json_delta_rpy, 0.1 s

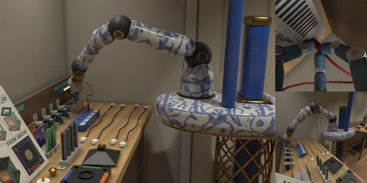R 682 -201 71, 35 -61 -71, 35 -62 70, 9, tips 0 -21 147, 8 2 144, -8 2 144. Base. Camera 66 1374 510, 17 -95 -25, -98 -18 0

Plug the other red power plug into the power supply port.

{"arm": {"position": {"x": -1.3, "y": 0.6, "z": -2.0}, "grip": 0.04}}
